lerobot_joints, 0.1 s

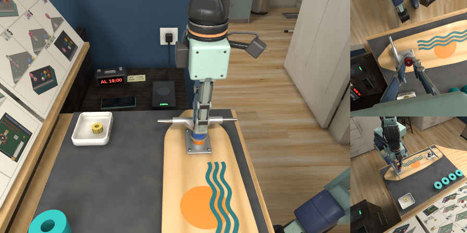R joints 15 19 -20 105 8 57 157, 415 -239 103, 0 0 -100, 27 96 0, 23. Torso joints 273. Base. Camera 603 149 466, -25 -73 -64, -95 32 0
{"j1.pos": 15.0, "j2.pos": 18.6, "j3.pos": -20.2, "j4.pos": 105.5, "j5.pos": 7.5, "j6.pos": 57.3, "j7.pos": 157.5, "grip.pos": 17, "t1.pos": 273.4, "forward.pos": 0.0, "left.pos": 0.0, "turn_left.pos": 0.0}

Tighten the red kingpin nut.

{"j1.pos": 14.9, "j2.pos": 18.7, "j3.pos": -20.3, "j4.pos": 105.5, "j5.pos": 7.7, "j6.pos": 57.3, "j7.pos": 158.2, "grip.pos": 0, "t1.pos": 273.3, "forward.pos": 0.0, "left.pos": 0.0, "turn_left.pos": 0.0}
